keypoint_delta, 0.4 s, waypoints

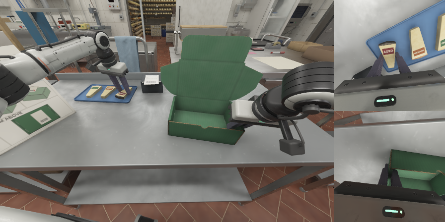R 244 318 272, 7 89 45, -98 -1 18, 9. L -237 328 541, 8 98 20, -93 0 36, 44. Base. Head 13 41. Camera 1171, 0 66 75, 100 0 0

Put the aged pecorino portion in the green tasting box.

R501496499524501497472499507 L511430490502500498494500502 B500500500
